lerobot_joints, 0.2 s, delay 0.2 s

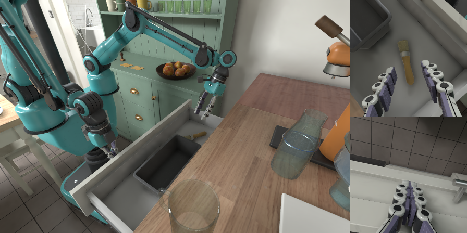R joints 0 24 164 -3 77 11, 422 -190 812, 22 -4 -97, 19 98 0, 0. L joints 4 55 113 18 107 47, 651 151 897, -27 -32 -91, -76 65 0, 45. Torso joints 107. Camera 811 -479 1328, -35 74 -58, 91 42 -1
{"right_j1.pos": 0.1, "right_j2.pos": 24.1, "right_j3.pos": 164.2, "right_j4.pos": -2.5, "right_j5.pos": 77.2, "right_j6.pos": 11.0, "right_grip.pos": 0, "left_j1.pos": 4.4, "left_j2.pos": 54.6, "left_j3.pos": 112.9, "left_j4.pos": 17.9, "left_j5.pos": 107.0, "left_j6.pos": 47.3, "left_grip.pos": 38, "t1.pos": 107.0}

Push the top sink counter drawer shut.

{"right_j1.pos": 1.8, "right_j2.pos": 31.6, "right_j3.pos": 162.7, "right_j4.pos": -3.9, "right_j5.pos": 65.2, "right_j6.pos": 10.0, "right_grip.pos": 0, "left_j1.pos": 4.7, "left_j2.pos": 47.8, "left_j3.pos": 103.8, "left_j4.pos": 17.9, "left_j5.pos": 107.2, "left_j6.pos": 47.1, "left_grip.pos": 38, "t1.pos": 107.1}
